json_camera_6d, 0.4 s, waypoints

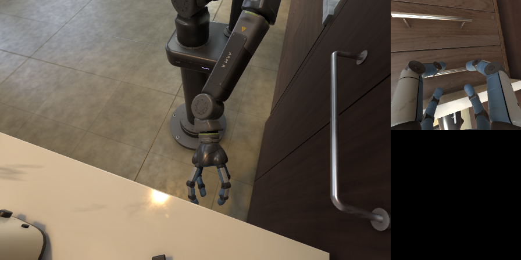R 45 187 510, 4 100 -1, 56 -3 -83, 59, tips 0 -38 146, 37 0 147, 0 38 147, -54 0 148. Camera 1360, -3 -46 -89
{"arm": {"position": [0.045, 0.187, 0.510], "rotation": [0.826, -0.026, 0.563, 0.562, -0.026, -0.826], "gripper": 0.059, "thumb": [0.000, -0.038, 0.146], "index": [0.037, 0.000, 0.147], "middle": [0.000, 0.038, 0.147], "ring": [-0.054, 0.000, 0.148]}}

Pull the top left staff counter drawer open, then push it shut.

{"arm": {"position": [0.056, 0.114, 0.527], "rotation": [0.826, -0.026, 0.563, 0.562, -0.025, -0.826], "gripper": 0.092, "thumb": [0.000, -0.054, 0.146], "index": [0.053, 0.000, 0.147], "middle": [0.000, 0.054, 0.147], "ring": [-0.054, 0.000, 0.146]}}
